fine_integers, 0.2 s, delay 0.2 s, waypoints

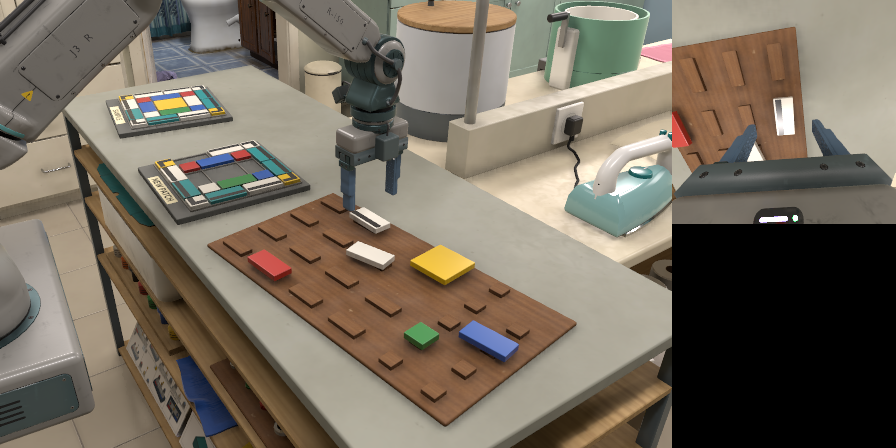R 651 63 69, 0 0 -100, 99 17 0, 79. Base. Camera 158 -732 561, 41 76 -51, 88 -48 0
65111,6263,6881,-20284,-23964,18,7947,0,0,0

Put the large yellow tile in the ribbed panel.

66982,-4984,5881,-19811,-24408,95,7946,-20,1,-2
